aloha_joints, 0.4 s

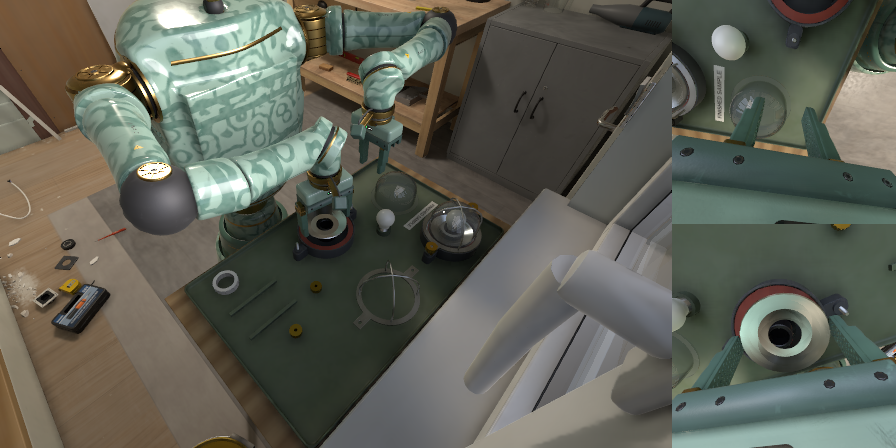R joints 100 15 -101 110 117 -96 136, 385 -9 87, 0 0 -100, -20 -98 0, 101. L joints 102 46 -92 130 127 -108 28, 370 164 147, 0 0 -100, -100 1 0, 45. Torso joints 307. Base. Camera 758 -354 649, -47 47 -75, 71 70 0
[1.777, 0.803, -1.599, 2.267, 2.217, -1.893, 0.493, 0.41, 1.742, 0.259, -1.758, 1.919, 2.035, -1.670, 2.367, 0.92, 0.307, 0.000, 0.000, 0.000]

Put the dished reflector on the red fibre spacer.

[1.776, 0.803, -1.599, 2.268, 2.216, -1.892, 0.492, 0.41, 1.744, 0.215, -1.764, 1.924, 2.031, -1.658, 2.411, 0.86, 0.307, 0.000, 0.000, 0.000]
